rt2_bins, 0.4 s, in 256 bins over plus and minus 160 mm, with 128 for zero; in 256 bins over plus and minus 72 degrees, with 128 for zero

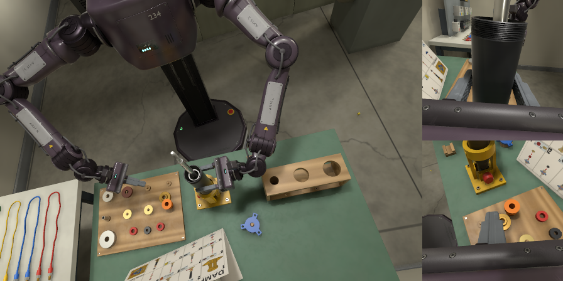R 472 -259 871, 30 68 -67, 91 -41 0, 0. L 548 -25 929, -10 -99 -10, -100 10 0, 60. Base. Camera 816 132 1745, -44 -8 -89, 25 95 -21

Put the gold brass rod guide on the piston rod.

0 131 130 121 115 136 122 162 128 128 128 128 128 128 140 128 128 128
